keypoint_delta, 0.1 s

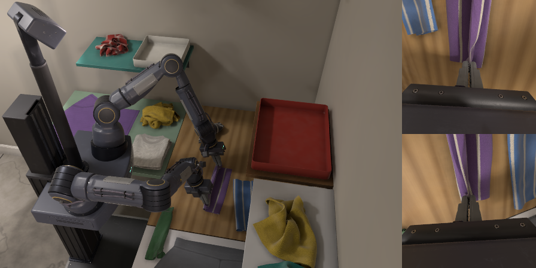R -7 1359 969, 30 95 -9, 91 -31 -27, 3. L 57 1358 1188, 30 95 -9, -91 32 27, 3. Base. Camera 2154, -1 70 72, 100 2 0

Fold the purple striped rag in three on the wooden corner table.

R503508498502500500509496498 L505508498499500502507496499 B500500500
